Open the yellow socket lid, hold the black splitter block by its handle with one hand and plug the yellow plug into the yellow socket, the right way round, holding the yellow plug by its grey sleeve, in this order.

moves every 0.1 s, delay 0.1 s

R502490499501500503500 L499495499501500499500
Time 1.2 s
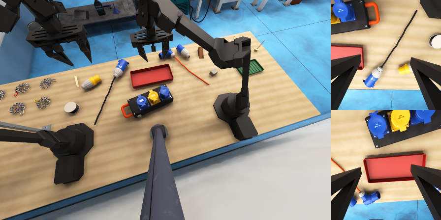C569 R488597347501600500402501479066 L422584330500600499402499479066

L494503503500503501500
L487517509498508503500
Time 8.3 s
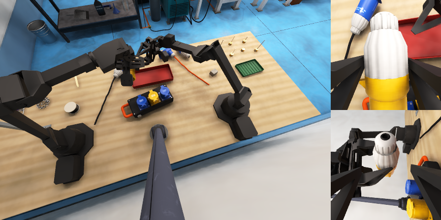C569 R461615365443491419483599501066 L454618353481589542598519506050

R477487477
R482484477
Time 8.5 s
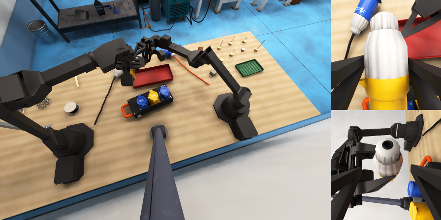C569 R457614362446492416485599500066 L454618353481589542598519506050

R485479478
R489478480
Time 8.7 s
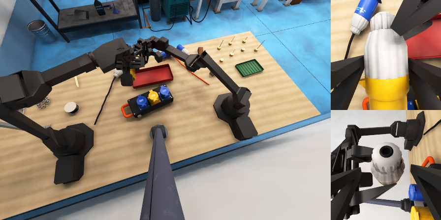C569 R454614359447492416485599500066 L454618353481589542598519506050

R491479483
R495479488
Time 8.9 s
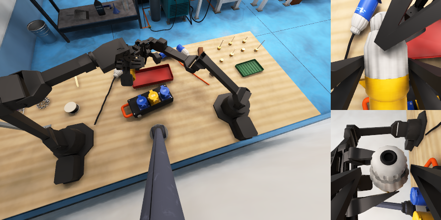C569 R452614356447492416485599499066 L455618353481589542598519506050

R498477492501500504460
R500477495501500504460
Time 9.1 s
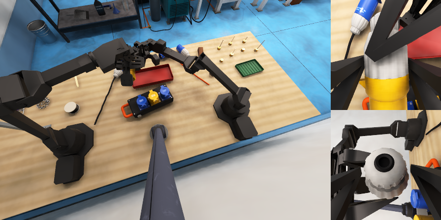C569 R451614354447492416486599499066 L455618353481589542598519506050

R501476497501500504460
R501476498501500504460
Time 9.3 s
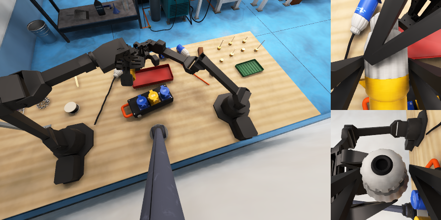C569 R450614353447491416486599499053 L455618353481589542598519506050

R501476498501500504460
R501476498501500504490
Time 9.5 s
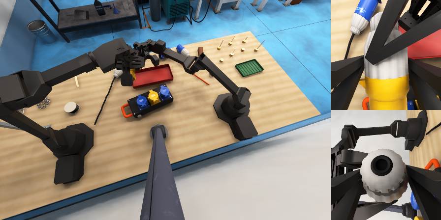C569 R450614353447491416486599499049 L455618353481589542598519506050

R501477498501500504490
R501477498501500504490
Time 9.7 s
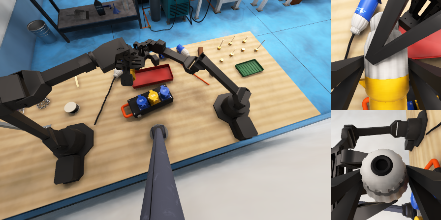C569 R450614353447492415486599499049 L455618353481589542598519506050

hold
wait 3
L502493500501500499514
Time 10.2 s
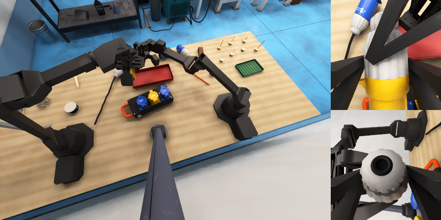C569 R450614353447492415486599499049 L455618353481589542598519506050

hold
hold
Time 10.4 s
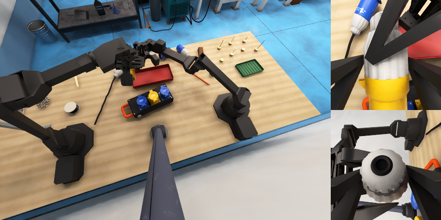C569 R450614353447492415486599499049 L455618353481589542598519506061

hold
L502488500502500498500
L502477498503500496500
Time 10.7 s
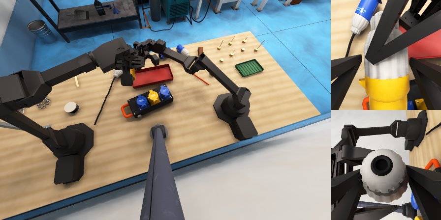C569 R450614353447492415486599499049 L454618353480589542598519506064

L503466495504500495500
L505457490
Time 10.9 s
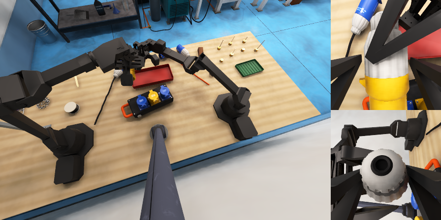C569 R450614353447492415486599499049 L455617353480589542598519506064

R504477498503500506500 L504454483502500494500
R509475497507498508500 L500458476498499493500
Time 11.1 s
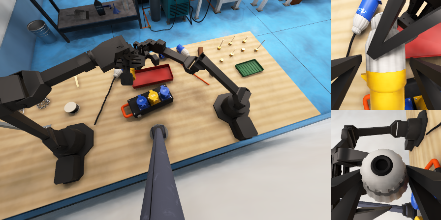C569 R450614353447492415486599499049 L455615352480589542598519507064

R517476496514495511500 L494471471493497489475
R525476496523493514500 L488487468488495484500
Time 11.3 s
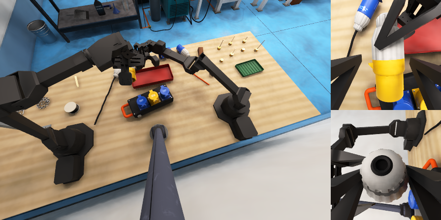C569 R451616353448493415485599501049 L456611348481590539598517507064

R530479496531491517500 L482503465483493480500
R533484495537490519500 L476516464480491477500
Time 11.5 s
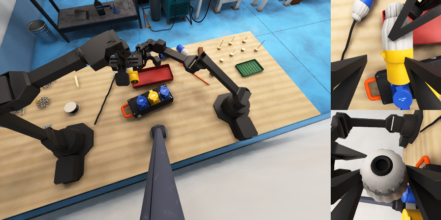C569 R454618353452500412479597512049 L454612343487594531599511508046

R533488494538489519500 L473523462478490476500
R531490493538490518500 L472526462477489476500
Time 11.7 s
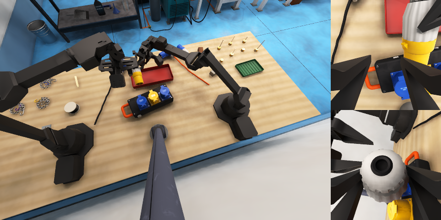C569 R459621352456514411471591529049 L451617337496598519599502512039

R526488494533491516500 L472528462476489476500
R519484495525494513500 L473530463476489476500
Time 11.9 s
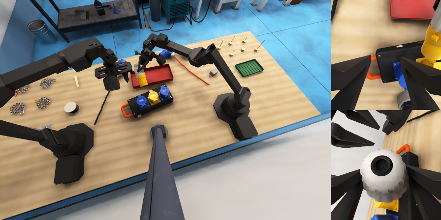C569 R464625351460530413460579546049 L445625330509600501598491519039

R512479496517496510500 L474531463476489476500
L474531464476488476500
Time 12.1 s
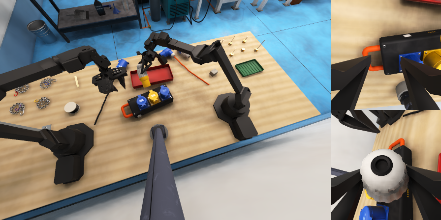C569 R466626351462536415457574551049 L442630325517598490596485524039

L476530467477488478500
L478529472479489482500
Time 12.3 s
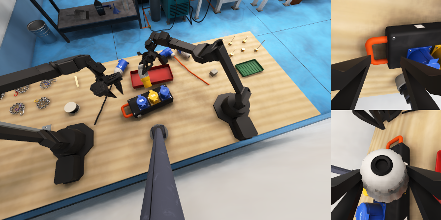C569 R467627351462539416455572553049 L438636319529593478592479532039

R501471497 L484522480484491487500
L490513489490494492500
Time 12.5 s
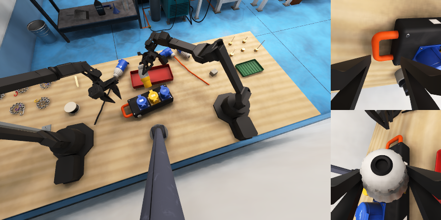C569 R467627351462539416455572553049 L434641315539587469589475539039

hold
hold
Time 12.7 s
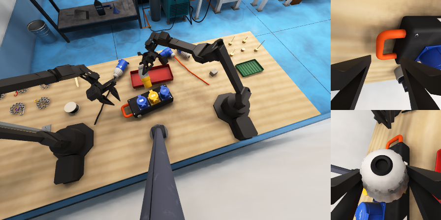C569 R467627351462539416455572553049 L433643313543583465586474543039

L500500499
R501471495
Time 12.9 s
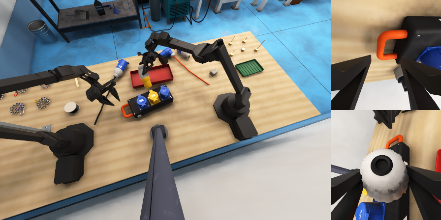C569 R467627351462539416455572553049 L433644313544583465586473544039

R502474491504500505500
R504476487
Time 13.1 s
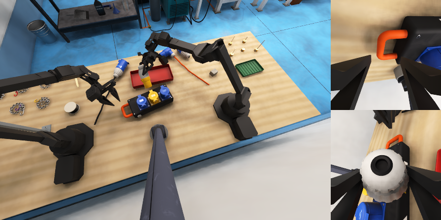C569 R467627350462539416455572553049 L433644313544583465586474544039

R506478483
R508475481504499505500
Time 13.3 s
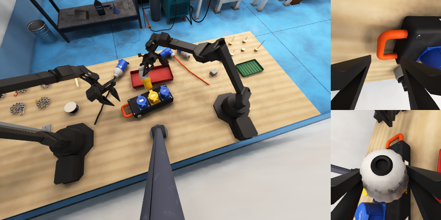C569 R468628349462540416456572554049 L433644313544583465586474544039

R508470481
R509463481505500506500
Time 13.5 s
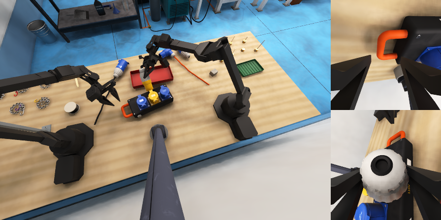C569 R469629345463540416455572554049 L433644313544583465586474544039

R510458481506500507500
R511455478508499509500
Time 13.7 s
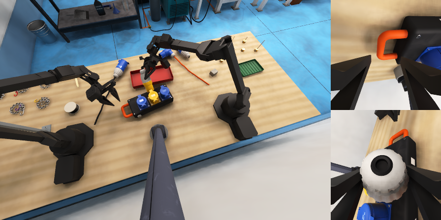C569 R470628344463541417455571555049 L433644313544583465586474544039

R512453475511498511500
R513455472515498513500
